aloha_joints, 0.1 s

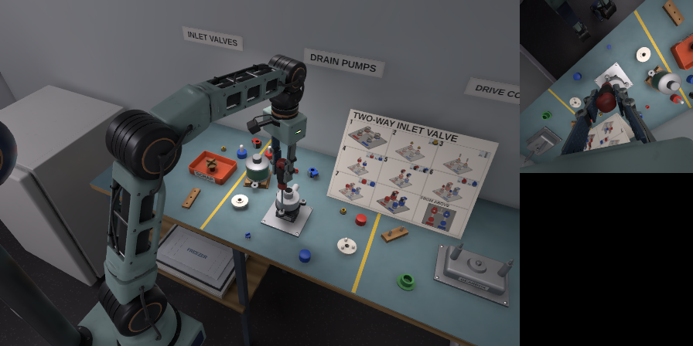R joints 19 14 3 83 -1 84 7, 478 -137 242, -2 0 -100, 40 92 -1, 33. Torso joints 296. Base. Camera -159 -410 868, 65 35 -68, 45 -89 -2
[0.338, 0.250, 0.054, 1.445, -0.017, 1.463, 0.125, 0.24, 0.296, 0.000, 0.000, 0.000]

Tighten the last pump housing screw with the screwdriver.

[0.291, 0.257, -0.010, 1.440, 0.011, 1.467, 0.596, 0.00, 0.296, 0.000, 0.000, 0.000]
